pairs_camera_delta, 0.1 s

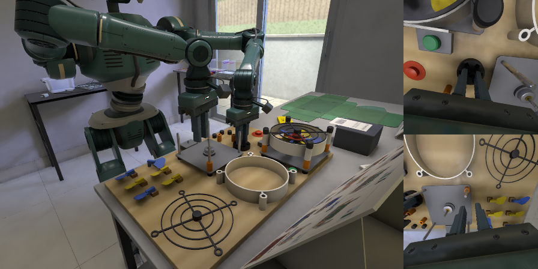R -3 2 598, 4 91 42, -56 37 -74, 20. L 139 20 776, 4 91 42, -79 28 -54, 16. Base. Camera 394, -4 -91 -42

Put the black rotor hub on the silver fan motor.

R: position x=-19 y=+2 z=+8 rotation rx=-1.0 ry=-23.1 rz=-10.7 | L: position x=+0 y=+0 z=+0 grip=-16 | base forward=+0 left=+0 turn_left=+0.0
